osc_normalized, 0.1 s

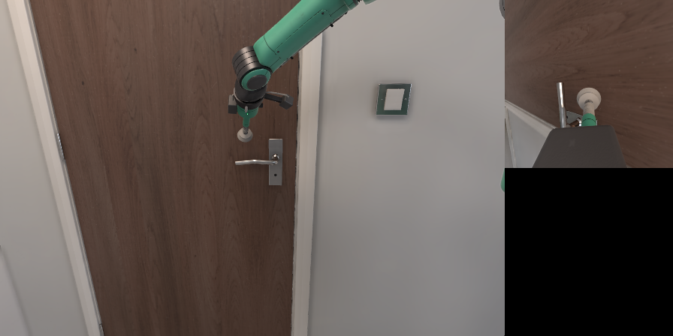R 478 -540 1100, -6 -77 -63, -17 -61 77, 40. Camera 598 252 1247, -17 -94 -29, -98 18 -2

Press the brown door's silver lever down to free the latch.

[0.001, -0.048, -0.101, -0.012, 0.001, 0.000, -1.00]
